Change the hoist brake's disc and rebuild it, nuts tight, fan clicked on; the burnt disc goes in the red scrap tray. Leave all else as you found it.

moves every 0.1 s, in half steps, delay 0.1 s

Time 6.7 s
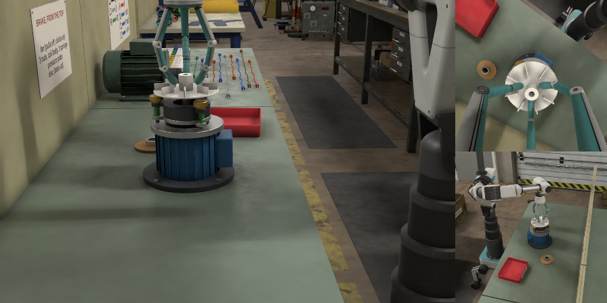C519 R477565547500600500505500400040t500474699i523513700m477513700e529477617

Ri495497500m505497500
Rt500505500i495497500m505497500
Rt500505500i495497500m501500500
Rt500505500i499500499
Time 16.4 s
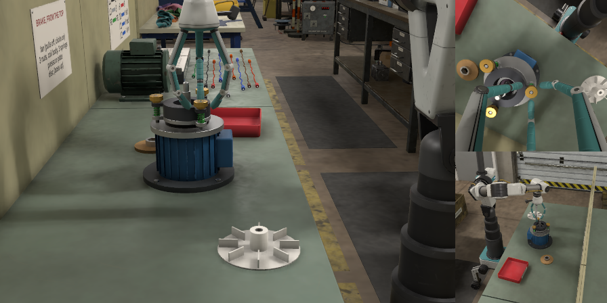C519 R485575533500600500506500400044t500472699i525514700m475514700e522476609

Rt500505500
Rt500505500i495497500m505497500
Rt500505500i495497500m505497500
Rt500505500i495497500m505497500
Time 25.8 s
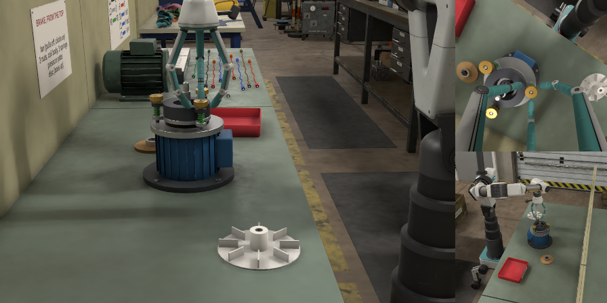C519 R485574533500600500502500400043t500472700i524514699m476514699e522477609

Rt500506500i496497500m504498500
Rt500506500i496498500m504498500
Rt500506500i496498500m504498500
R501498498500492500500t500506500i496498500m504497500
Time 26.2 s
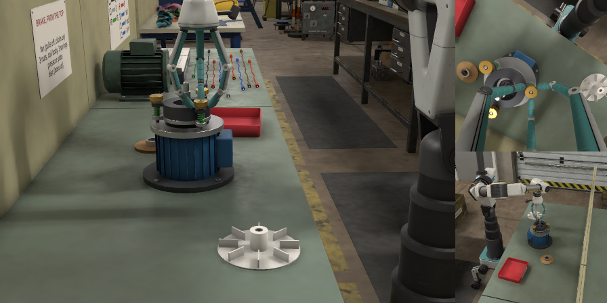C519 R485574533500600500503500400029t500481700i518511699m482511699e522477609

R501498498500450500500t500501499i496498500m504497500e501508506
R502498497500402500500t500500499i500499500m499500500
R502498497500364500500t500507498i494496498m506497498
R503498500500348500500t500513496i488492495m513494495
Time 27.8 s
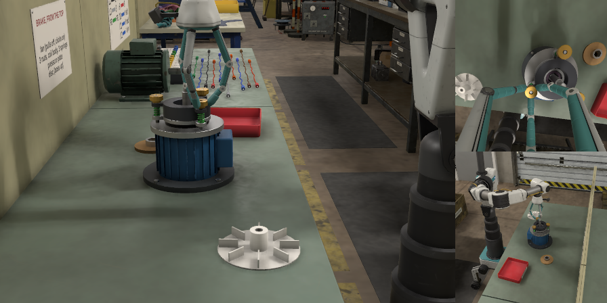C519 R485574533500600500514500599022t500483699i515509699m484508699e519491614

R503496500502336501500
R503496500500336500500
R503496500501338498500e500520510
R502496501501338498500
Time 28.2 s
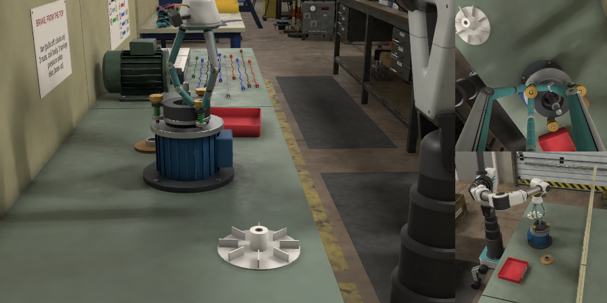C519 R485574533500600500431500572022t500483699i515509699m485509699e519494614

R503496500500338500500m515489494e501514506
R501496498500336500500
R501496498500336500500
R501496498500344500500e499516504
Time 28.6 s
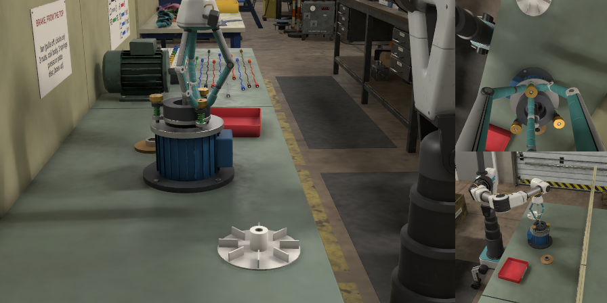C519 R485574533500600500400500491022t500483699i515509699m485509699e519497615

R501496498500386500500
hold
hold
hold
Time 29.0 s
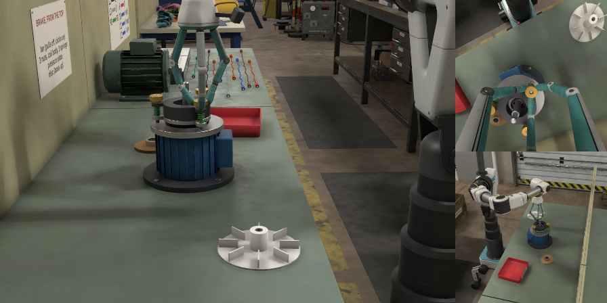C519 R485574533500600500422500437022t500483699i515509699m485509699e518498615

hold
hold
Rt500507498i492495497m507494497
R501496498502508501500t500501500i500500501m500500501
R501496498502548501500t500499500i501500500m499500500
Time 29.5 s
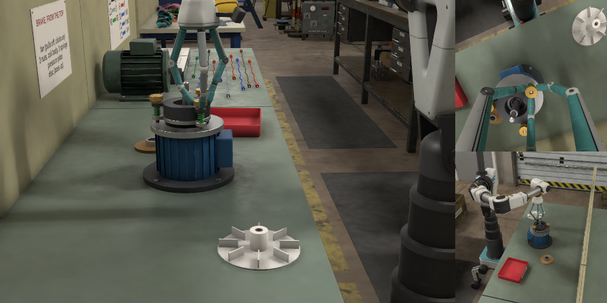C519 R485574533500600500423500436023t500482699i516509699m484509699e518498615

R503498500500596500500t500499500i501501500m499501500
R503498500500636500500t500498499i501501499m498501499e504488501
R504498498500654500500t500498500i501502500m498501500
R502498497500660500500t500491500i507505500m493504500
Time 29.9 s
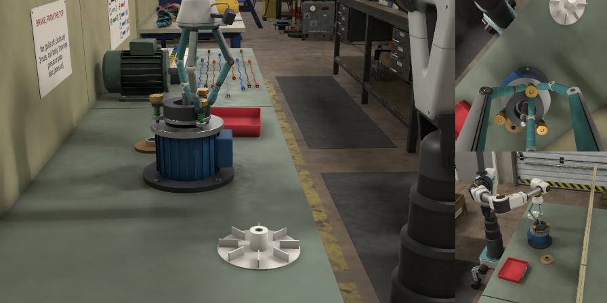C519 R485574533500600500400500492028t500480699i519510699m482510699e519496615

R502498497500662500500i506504500e504484498
R501498498500662500500m495503500
R501498498502662501500
R502496497502662501500e506482502
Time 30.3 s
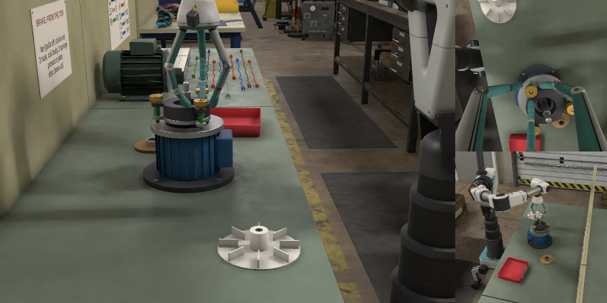C519 R485574533500600500431500573044t500472699i525514699m476514699e519493614

R504498498500664500500
R502498497499664502500
R503498500499664502500e507484500
R503498500502662501500
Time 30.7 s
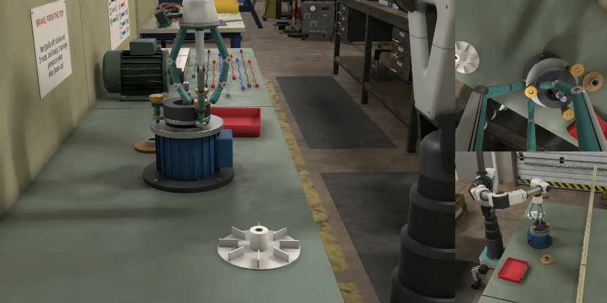C519 R485574533500600500515500599044t500472699i525514699m476514699e520491614

R501498498500662500500e508474499
R502498497500662500500
R503498500500664500500i502504501
R503498500500664500500i501501500
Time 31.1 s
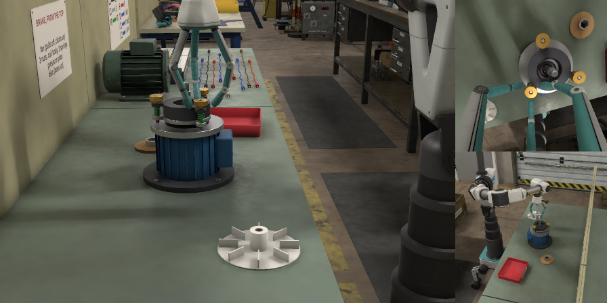C519 R485574533500600500586500551044t500472699i524514699m476514699e520487613

R502496497500664500500e506478495
R502498497502662501500
R502498497502662501500
R501498498500662500500e507474493
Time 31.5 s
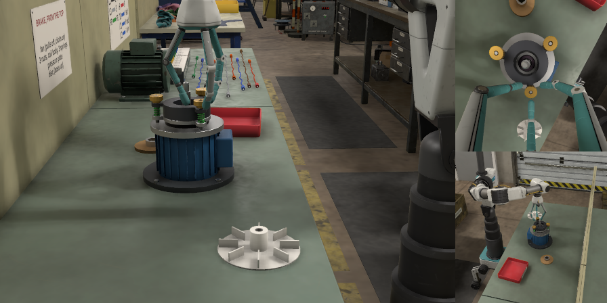C519 R485574533500600500593500464044t500472699i525515699m476514699e521483611

R501498498500664500500
R501496498500664500500
R504498498500656500500
R502498497500614500500
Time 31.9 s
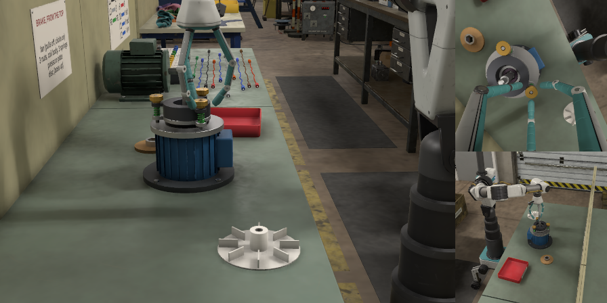C519 R485574533500600500530500405044t500472699i525515699m476514699e522478610

hold
hold
hold
hold
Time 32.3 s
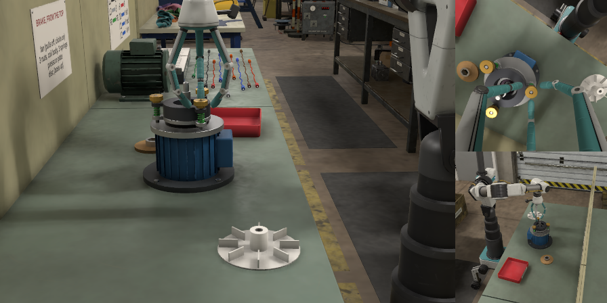C519 R485574533500600500503500400044t500472699i525515699m476514699e522477609

hold
Rt500505500i496497500m504498500
hold
Rt500505500i496498500m504497500
Rt500505500i496498500m504497500
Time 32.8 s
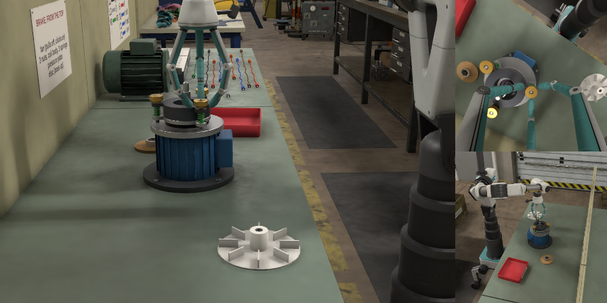C519 R485574533500600500503500400035t500477699i521512699m480512699e522477609

Rt500505500i496498500m504498500
R503498500500492500500t500505500i496498500m504498500
R503498500500450500500t500505500i496498500m504498500e501506506
R501496498500402500500t500500501i496498500m500499500
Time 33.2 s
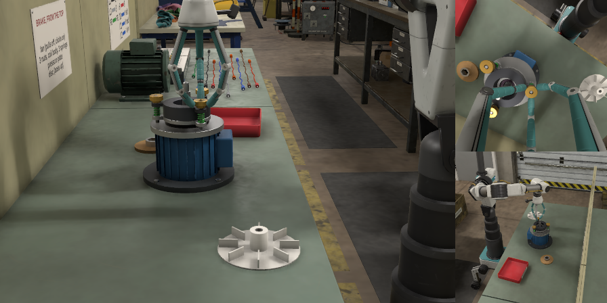C519 R485574533500600500509500400025t500482700i517510699m483510700e522477610

R502496497500364500500t500501500i499499500m502499500
R502498497500348500500t500507497i494495497m509496497
R501498498500340500500t500512496i489492496m515493495e495530514
R504498498500338500500t500515495i484489494m519491493
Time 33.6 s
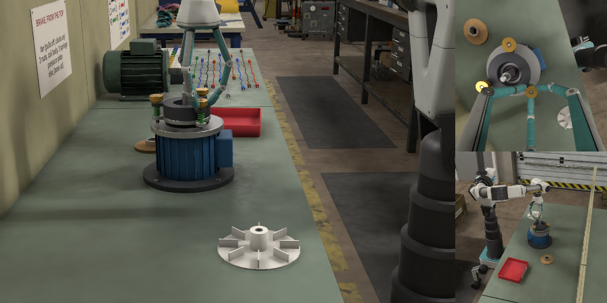C519 R485574533501600500577500436023t500483699i515509699m484509699e521482611

R504496498500336500500i484490494
R504496498500338500500e498526513
R504496498500338500500
R504496498500338500500i485490494
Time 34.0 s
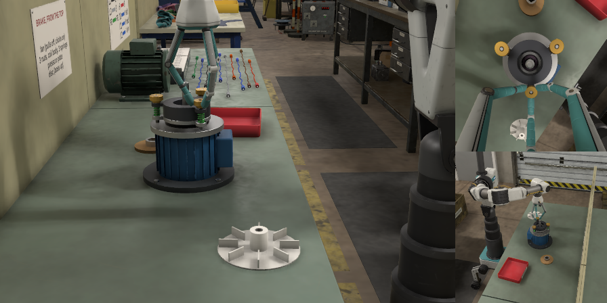C519 R485574533500600500598500520022t500483699i515509699m484509699e520485612

R504496498500336500500e498526510
R503496500500336500500
R503498500500336500500
R503496500500338500500e499524509
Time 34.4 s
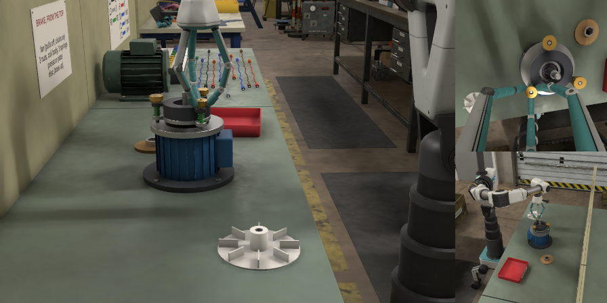C519 R485574533500600500545500589022t500483699i515509699m484509699e520489613

R503496500500338500500
R503496500500338500500e500518507
R503496500500336500500
R503496500500336500500e502518511
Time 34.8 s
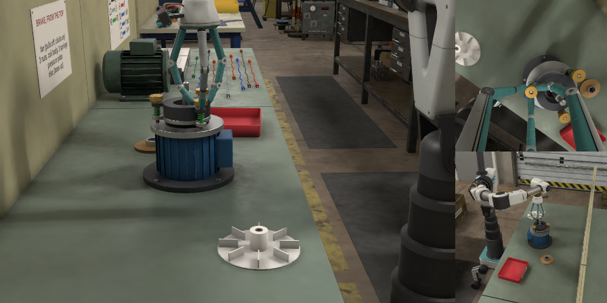C519 R485574533500600500459500591022t500483699i515509699m485509699e519493614

R502496501500336500500
R502496501500338500500m516490494e501518508
R503498500500338500500
R501496498500338500500e499514504
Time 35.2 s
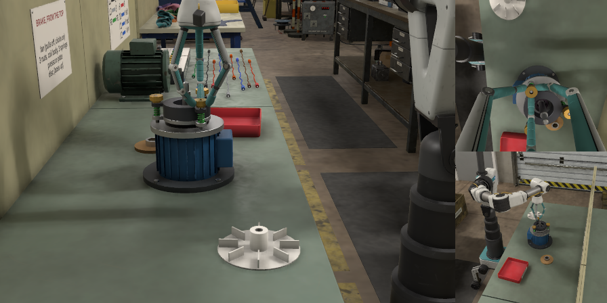C519 R485574533500600500403500525022t500483699i516508699m485509699e519495615

R501496498500336500500
R501496498500344500500
R501498498500386500500
hold
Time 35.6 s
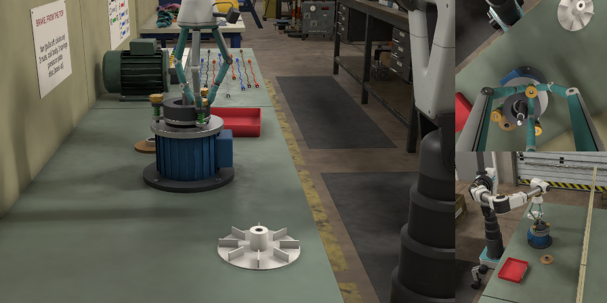C519 R485574533500600500417500445022t500483699i515509699m485509699e518498615

R501496498502474501500t500512496i486492495m513492495
Rt500509497i489494496m511493496
Rt500510497
Ri488493496
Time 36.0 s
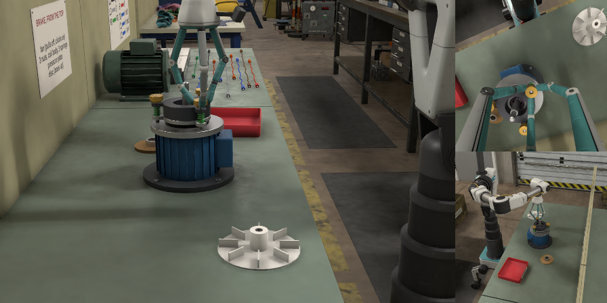C519 R485574533500600500424500435022t500483699i516509699m485509699e518498615

Rt500505498i494496498m506496498
Rt500500499i499500500m500499500
R501498498500526500500t500499500i501500500m499500500
R503498500500574500500t500499500i501501500m499501500e505492503
R503498500500618500500t500498500i501501500m498501500
R502498497500646500500t500498500i501502500m497501500e506480502
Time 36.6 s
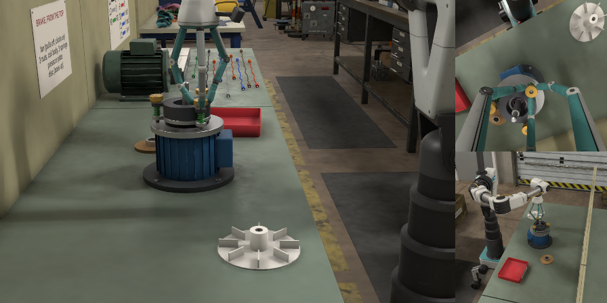C519 R485574533500600500412500453027t500481699i518510700m483510700e518497615

R502498497500656500500t500492501i506505500m493504500
R502498497500662500500
R504498498500662500500t500494500i504502500
R502498497500664500500m498501500e504488501
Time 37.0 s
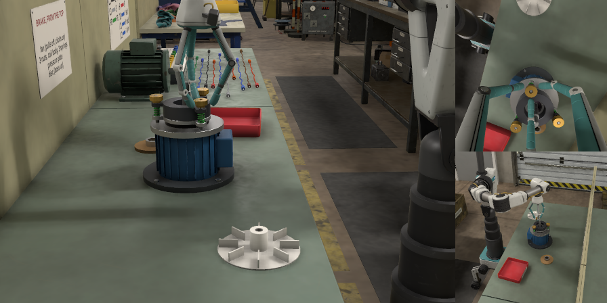C519 R485574533500600500407500536042t500473700i524514700m477513700e519495614

R502496497499662502500
R502496497500664503500e507478500
R504498498502662501500
R501498498500664500500
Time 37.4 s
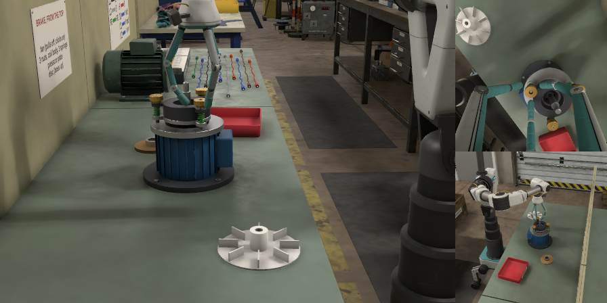C519 R485574533500600500470500595044t500472699i524514700m475514700e519491614

R501498498500662500500e506482499
R501498498500664500500
R503498500500662500500
R504498498500664500500i501503500e508476499
